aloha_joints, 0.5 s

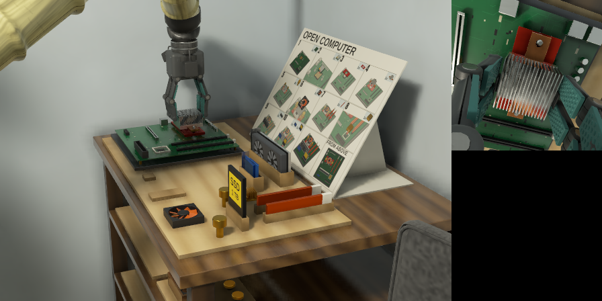R joints 122 6 37 76 -40 -60 -23, 871 -3 85, 0 -1 -100, 89 -46 1, 64. Torso joints 590. Camera -215 -1078 544, 71 62 -35, 66 -76 -1
[2.136, 0.110, 0.642, 1.334, -0.702, -1.055, -0.394, 0.57, 0.590]

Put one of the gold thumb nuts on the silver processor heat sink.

[2.141, 0.113, 0.642, 1.337, -0.701, -1.057, -0.394, 0.66, 0.590]
